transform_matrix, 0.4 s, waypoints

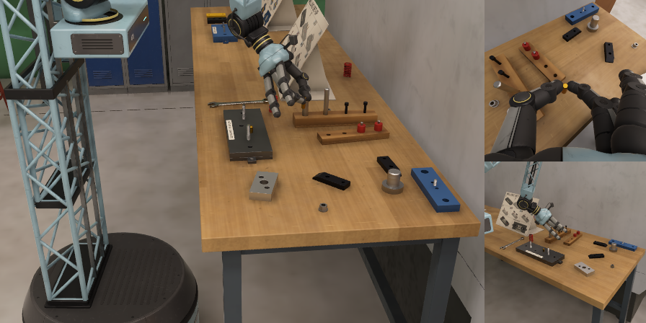R 652 -48 135, 60 -42 -68, -57 -82 1, 4, tips 0 -15 175, 30 103 172, 0 12 178, -30 106 171. Base. Camera 517 -1674 775, -2 88 -47, 100 2 -1
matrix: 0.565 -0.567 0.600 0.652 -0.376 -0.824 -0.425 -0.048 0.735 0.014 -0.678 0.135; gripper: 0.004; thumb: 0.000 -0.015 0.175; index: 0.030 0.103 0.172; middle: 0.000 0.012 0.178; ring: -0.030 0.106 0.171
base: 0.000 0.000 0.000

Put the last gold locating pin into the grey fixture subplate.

matrix: 0.437 -0.792 0.426 0.559 -0.524 -0.610 -0.595 -0.027 0.731 0.037 -0.682 0.142; gripper: 0.000; thumb: 0.000 0.014 0.158; index: 0.030 0.098 0.175; middle: 0.000 -0.035 0.146; ring: -0.030 0.100 0.174
